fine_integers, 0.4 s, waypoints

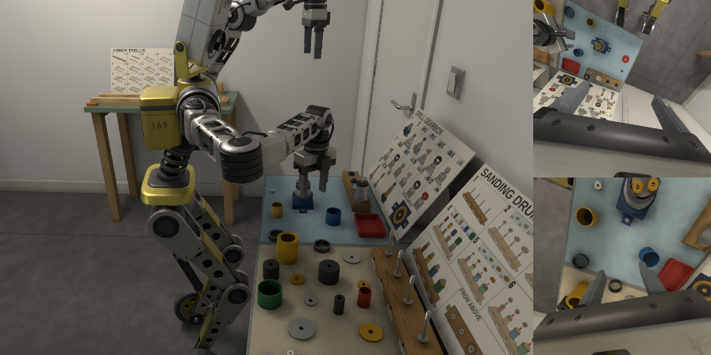R 355 -310 116, 0 1 -100, 91 42 1, 58. L 401 -47 452, 0 0 -100, 0 100 0, 110. Base. Camera 83 -1243 613, 13 89 -43, 99 -15 0
35461,-31028,11628,-16941,-26453,-98,5777,40110,-4713,45224,-10,31407,-27,11000,0,0,0

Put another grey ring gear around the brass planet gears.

35534,-40623,9827,-16863,-26524,-39,5777,40104,-4610,45197,-11,31404,-17,11000,-45,-1,5
